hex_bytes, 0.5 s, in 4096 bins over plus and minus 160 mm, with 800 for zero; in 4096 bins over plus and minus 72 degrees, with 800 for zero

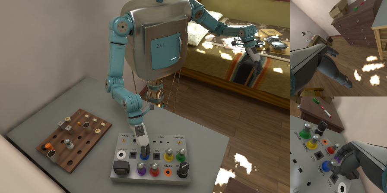R -26 688 373, 0 100 -1, 25 -1 -97, 34, tips 15 22 124, 23 70 125, 5 72 125. L 614 611 851, 0 100 0, -47 0 88, 96, tips 15 12 123, 21 -106 124, 4 -106 125. Base. Camera 816, -2 70 72, 100 3 0

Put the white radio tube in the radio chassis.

2F96A86208077F79549B88008008008047F17FF800800800800800800800800800000800800800800800800800800800800800800
